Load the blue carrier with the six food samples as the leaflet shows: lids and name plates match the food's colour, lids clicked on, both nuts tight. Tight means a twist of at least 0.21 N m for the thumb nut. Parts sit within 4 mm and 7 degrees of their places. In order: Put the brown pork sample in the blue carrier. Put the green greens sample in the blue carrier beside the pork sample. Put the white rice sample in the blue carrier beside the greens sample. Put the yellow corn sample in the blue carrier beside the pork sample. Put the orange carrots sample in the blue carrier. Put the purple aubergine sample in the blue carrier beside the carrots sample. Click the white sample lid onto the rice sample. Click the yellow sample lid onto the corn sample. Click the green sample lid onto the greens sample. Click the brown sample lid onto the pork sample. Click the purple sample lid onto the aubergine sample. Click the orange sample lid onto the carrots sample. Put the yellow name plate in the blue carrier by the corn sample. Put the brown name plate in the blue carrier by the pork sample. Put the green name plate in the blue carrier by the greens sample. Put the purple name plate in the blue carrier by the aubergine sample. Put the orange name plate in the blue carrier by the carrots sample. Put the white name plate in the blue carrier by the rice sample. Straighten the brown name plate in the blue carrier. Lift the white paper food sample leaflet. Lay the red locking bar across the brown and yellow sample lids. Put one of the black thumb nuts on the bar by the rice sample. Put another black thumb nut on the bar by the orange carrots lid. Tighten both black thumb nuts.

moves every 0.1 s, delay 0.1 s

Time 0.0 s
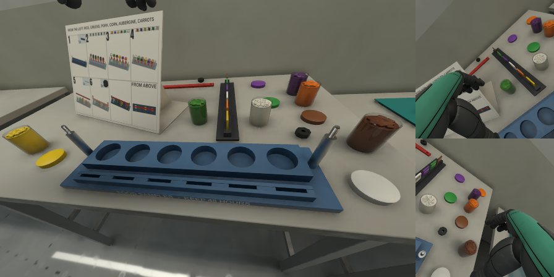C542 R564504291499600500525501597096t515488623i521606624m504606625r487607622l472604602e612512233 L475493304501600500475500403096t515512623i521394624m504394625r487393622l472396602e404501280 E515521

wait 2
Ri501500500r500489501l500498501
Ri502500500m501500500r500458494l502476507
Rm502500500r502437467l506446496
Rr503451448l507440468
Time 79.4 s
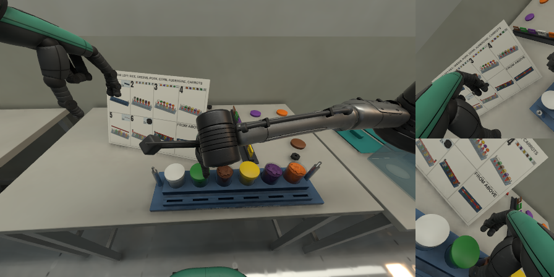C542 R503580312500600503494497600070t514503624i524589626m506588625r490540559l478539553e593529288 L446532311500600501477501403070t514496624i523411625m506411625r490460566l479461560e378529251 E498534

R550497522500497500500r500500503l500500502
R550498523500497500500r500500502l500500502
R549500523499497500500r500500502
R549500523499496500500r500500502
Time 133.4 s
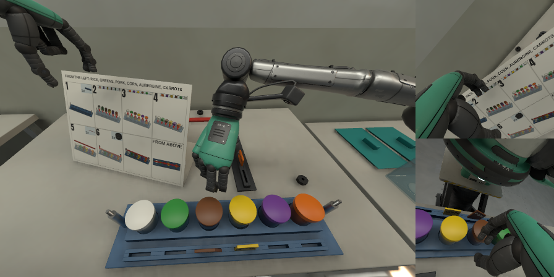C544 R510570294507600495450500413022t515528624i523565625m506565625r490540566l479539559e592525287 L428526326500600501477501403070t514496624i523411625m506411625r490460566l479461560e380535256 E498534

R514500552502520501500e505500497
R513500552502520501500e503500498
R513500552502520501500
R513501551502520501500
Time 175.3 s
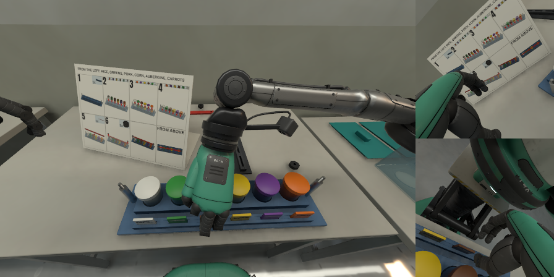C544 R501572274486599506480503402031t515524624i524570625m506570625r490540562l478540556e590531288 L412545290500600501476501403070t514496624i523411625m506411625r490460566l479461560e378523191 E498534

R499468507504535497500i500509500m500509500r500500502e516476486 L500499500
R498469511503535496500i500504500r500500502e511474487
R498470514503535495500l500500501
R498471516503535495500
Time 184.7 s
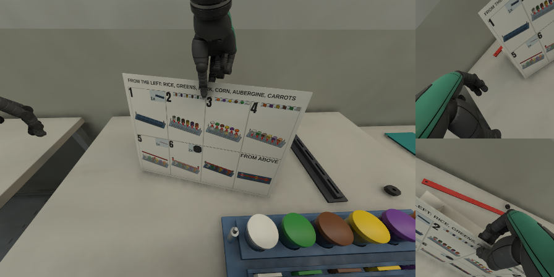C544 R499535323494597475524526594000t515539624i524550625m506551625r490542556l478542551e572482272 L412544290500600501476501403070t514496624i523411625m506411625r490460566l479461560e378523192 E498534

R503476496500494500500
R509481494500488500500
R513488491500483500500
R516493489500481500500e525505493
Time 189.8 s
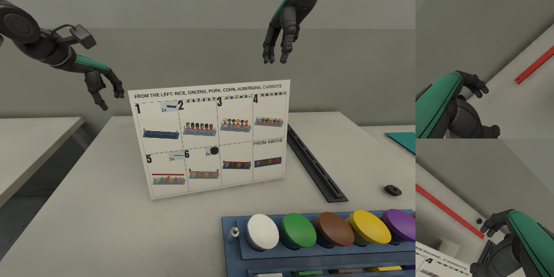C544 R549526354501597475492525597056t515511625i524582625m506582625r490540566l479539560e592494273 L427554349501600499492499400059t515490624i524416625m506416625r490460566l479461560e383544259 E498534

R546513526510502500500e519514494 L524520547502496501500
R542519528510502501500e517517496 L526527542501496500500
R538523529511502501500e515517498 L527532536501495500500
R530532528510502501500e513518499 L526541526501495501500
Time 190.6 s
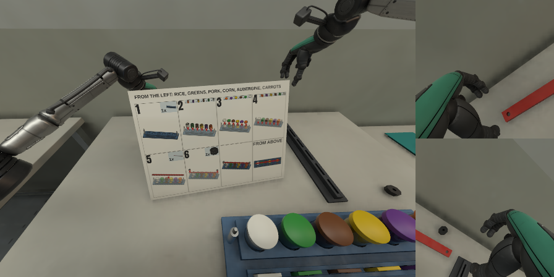C544 R575550376499600500496500600056t515511625i524582625m506582625r490540566l479539560e604508272 L446581374500600500503500400059t515490624i524416625m506416625r490460566l479461560e403552279 E498534

R493554508 L502506500
R493554504
R493553501
R494544501e499512506
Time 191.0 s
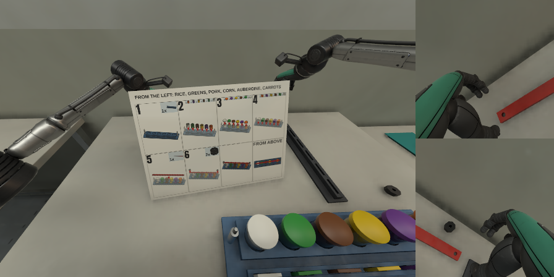C544 R572575380499600500496500600056t515511625i524582625m506582625r490540566l479539560e603517276 L447584375500600501505501400059t515490624i524416625m506416625r490460566l479461560e404554279 E498534

R496532500e497506505
R497516500e499503501
R499505499
hold
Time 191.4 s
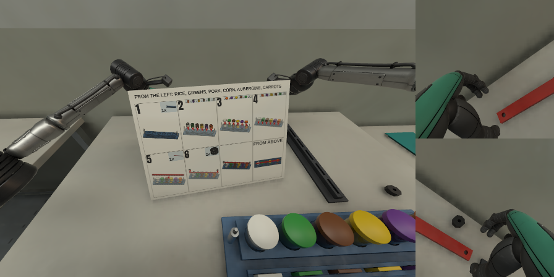C544 R571584380499600500496500600056t515511625i524582625m506582625r490540566l479539560e603519278 L447584374500600500505500400059t515490624i524416625m506416625r490460566l479461560e404554279 E498534

hold
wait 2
Lt500501500i500499500
Lt500506501i498493501m499510497
Lt500513501i495486501m499529481
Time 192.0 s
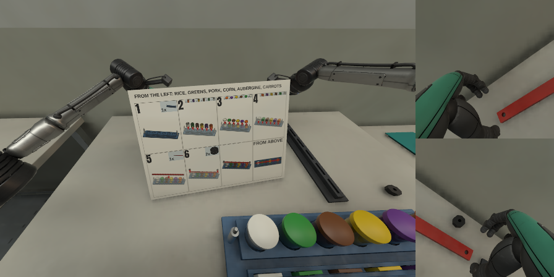C544 R571584380499600500497500600056t515511625i524582625m506582625r490540566l479539560e603519277 L447584374500600501505501400061t515492625i523413626m506419624r490460566l479461560e404554279 E498534

Lt500516500i494483499m499535463
Lt500515498i494488497m500526461
Li498494498m500509473
Li498497499m501503489
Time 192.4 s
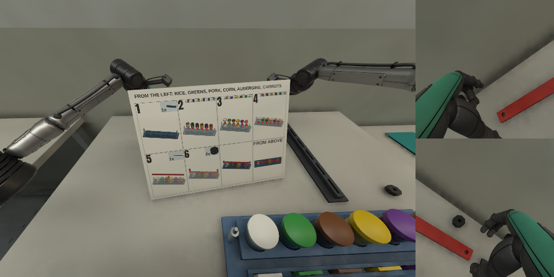C544 R571584380499600500497500600056t515511625i524582625m506582625r490540566l479539560e603519277 L447584374500600501505501400070t515511624i516396624m505455581r490460566l479461560e404554279 E498534

Lm501501493
hold
Rt500499500i500501500m500499500
Rt500494501i498507501m499490497
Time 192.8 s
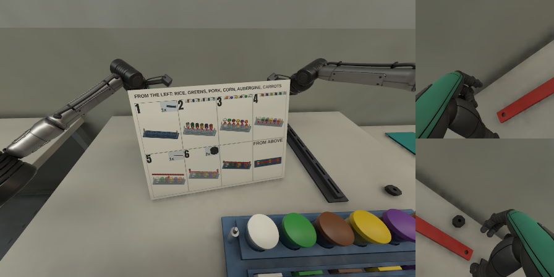C544 R571584380499600500497500600056t515511625i524582625m506582625r490540566l479539560e603519277 L447584374500600501505501400072t515512623i515394624m506456574r490460566l479461560e404554279 E498534

Rt500486500i495515500m499471480
Rt500481499i494519499m500465462
Rt500483498i493515498m501476460
hold
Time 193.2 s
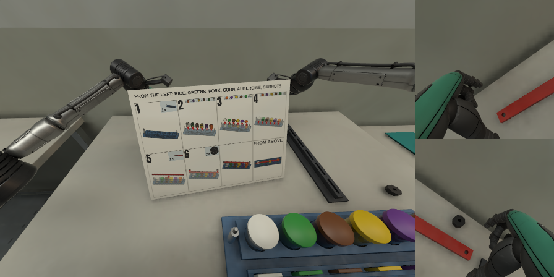C544 R571584380499600500497500600067t515492624i517603625m506545588r490540566l479539560e603519277 L447584374500600501505501400072t515512623i515394624m506456574r490460566l479461560e404554279 E498534

Ri498503499m501497490
Rm500499494
Rm500500496
Rm500501497
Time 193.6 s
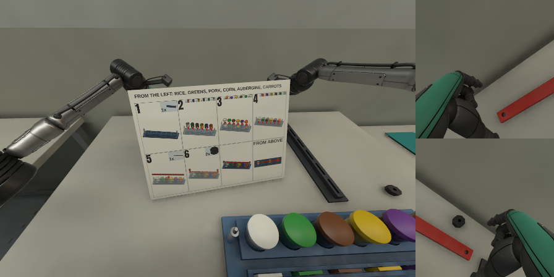C544 R571584380499600500497500600072t515488623i515606624m506543575r490540566l479539560e603519277 L447584374500600501505501400072t515512623i515394624m506456574r490460566l479461560e404554279 E498534

R500503500t500510502i500494502 L500502499t500495501i499505501
R500509500t500516501i500489502 L500508499t500489501i499511501
R500514500t500515498i500489501 L500513499t500487501i500512501
R500516499t500510494i500488497 L500515499t500489499i500513495
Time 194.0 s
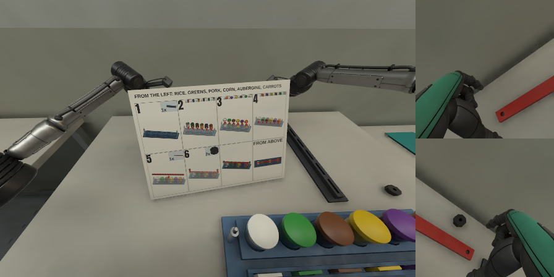C544 R571587380499600500497500600051t515503624i515595626m506544574r490540566l479539560e603520278 L447587374500600500504500400056t515502624i515405625m506456574r490460566l479461560e404555278 E498534

R500515499500499500500t500509488i500489491e501510502 L500515499t500490492i500513487
R500516499t501510485i501488484e502513501 L500516499t500488484i501512483
R500516500t501510489i501490486 L500517499500499500500t501490484i502510488
R500517500t500506494i500496492 L500518499t501493490i501503495
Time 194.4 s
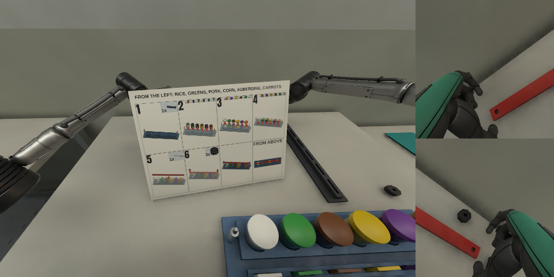C544 R571594380499600500496500600030t516516609i516578610m506544574r490540566l479539560e603525279 L447594374500600500505500400032t516486610i516423608m506456574r490460566l479461560e404558277 E498534

R499517500t500503498i500497498 L500518499t500495496i500503499
R500519499t500503499i500499499 L500520499t500499500i500501500
R500517499t501505499i501497499m500500498r500500499l500500498 L500518499t500498500i501504500m500500499r500500499l500500499
R500513500t500500499m499500500r499500500l501500500 L500513500i500501500m500501500r499500500l501500500
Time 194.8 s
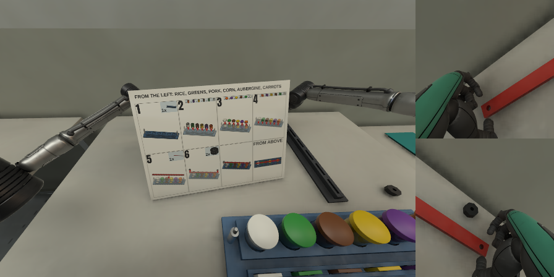C544 R571602380499600500496500600024t516521606i516575607m506544574r490540565l479539559e602528280 L447602374500600500505500400026t516482607i517426607m506456574r490460566l478461559e404561276 E498534

R500508500t500501499i500496499m500500499r500500499l500500499 L500507500t501493499i501505500m500500501r500500501
Rt500502500i500496500m500500501r500500501l500500501 L500504500t501488499i501510500m500500501r500500501
R500501499t501508501i501491501 Lt501490500i501512501
Rt501509501i501489501 Lt501494500i501511500
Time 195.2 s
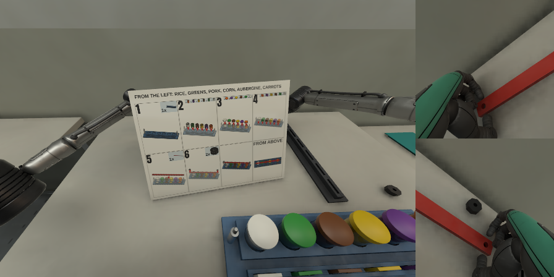C544 R571604380499600500496500600020t516522606i517571607m506544574r490540566l479539559e602529280 L447604374500600500505500400013t517473606i518434608m506456575r490460566l479461560e405562276 E498534

Rt501509500i501488500 Lt500499500i500500499
Rt501505500i501495500 Lt499503499i500501498m500500499r500500499l500500499
R500498500t500496499i501499498 L500498499t500500498i501503497m500500497r500500497l500500498
R500495500t500498498i501496497m500500498r500501498l500500498 L500495500t500499498i501506497l500500497
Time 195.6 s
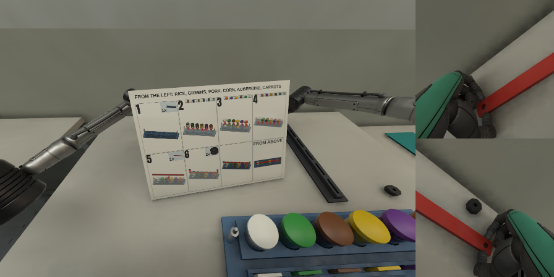C544 R571604380499600500496500600010t517528608i518564609m506544574r490540566l479539560e602529280 L447604374500600500505500400012t517474606i518436608m506456574r490460566l479461559e405562276 E498534

R500491500t500502497i501495496m500500497r500500497l501500497 L500491500i501504498m500500497r500500497
R500489500i500496498m500500497r500500497 L500489500t501495499i501506499m500500497r500500497l501500497
R500487500t500506498i500495498m500500497r500500497l501501497 L500486500m500500497r500500497
R500484500i501493498m500500497r500500497e500491499 L500484500t501495498i501507498m500500497r500500497l501499498
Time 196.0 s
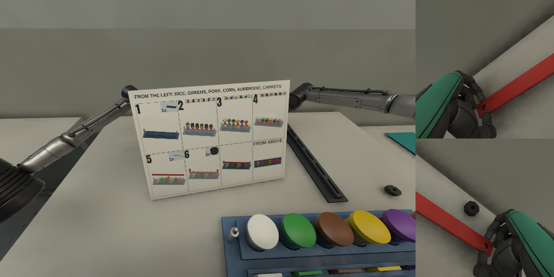C544 R571600380499600500496500600010t517528606i518563607m506544570r490540563l479539556e603527279 L447600374500600500505500400010t517472607i518437608m506456569r490460561l479461555e404561276 E498534

R500486500m500500497r500500497l500500498 L500486500i501508497m500500497r500500497l500500498
R500492499m500500497r500500497l500500498 L500493499m500500497l500500498
R500498499
Rm500500497r500501497l500501498 Lm500500497r500499498l500499498
